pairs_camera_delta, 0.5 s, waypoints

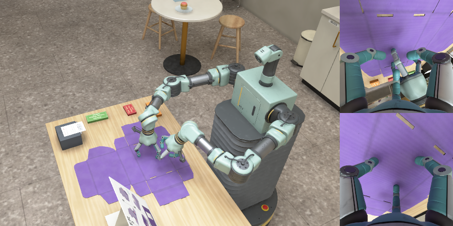R -112 203 1731, -3 74 67, 90 -27 35, 91, tips 0 -52 147, 47 26 146, -47 27 146. L -30 202 1646, -50 52 69, -51 47 -72, 50, tips 0 33 133, 28 -17 133, -28 -17 133. Base. Camera 2127, 4 -74 -67

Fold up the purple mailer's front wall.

R: position x=-1 y=+7 z=+9 rotation rx=-0.2 ry=+0.1 rz=+0.3 grip=-16 thumb thumb_x=+0 thumb_y=+4 thumb_z=+0 index index_x=-8 index_y=-3 index_z=+0 middle middle_x=+8 middle_y=-4 middle_z=+0 | L: position x=+34 y=-13 z=+2 rotation rx=+0.0 ry=-0.3 rz=+2.2 grip=+1 thumb thumb_x=+0 thumb_y=+1 thumb_z=+0 index index_x=-1 index_y=+1 index_z=-1 middle middle_x=+0 middle_y=+0 middle_z=+0 | base forward=+0 left=+0 turn_left=+0.0
